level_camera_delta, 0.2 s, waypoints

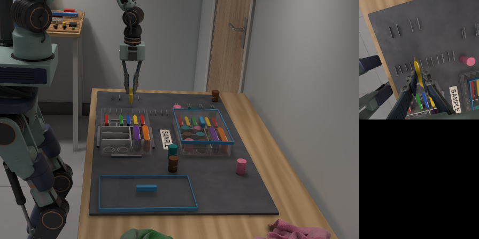R -133 704 1852, 1 100 0, 99 -1 12, 13. Base. Camera 822, 3 41 91, 100 -8 0

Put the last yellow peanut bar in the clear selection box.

R487479460500500501497 B500500500
